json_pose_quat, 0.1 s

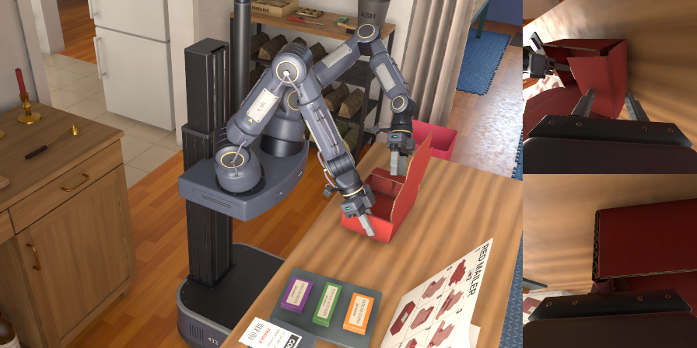R 507 -147 27, 57 -2 -82, 5 100 1, 13. L 499 95 84, 24 -63 -74, 24 77 -59, 57. Base. Camera 783 -1352 990, -39 74 -55, 87 49 3
{"right": {"position": [0.507, -0.147, 0.027], "rotation": [0.298, 0.025, 0.954, -0.004], "gripper": 0.013}, "left": {"position": [0.499, 0.095, 0.084], "rotation": [0.154, 0.073, 0.929, -0.327], "gripper": 0.057}, "base": [0.000, 0.000, 0.000]}

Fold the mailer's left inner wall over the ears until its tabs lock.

{"right": {"position": [0.509, -0.149, 0.020], "rotation": [0.309, 0.025, 0.951, -0.007]}, "left": {"position": [0.507, 0.068, 0.077], "rotation": [0.214, 0.077, 0.937, -0.264], "gripper": 0.048}}
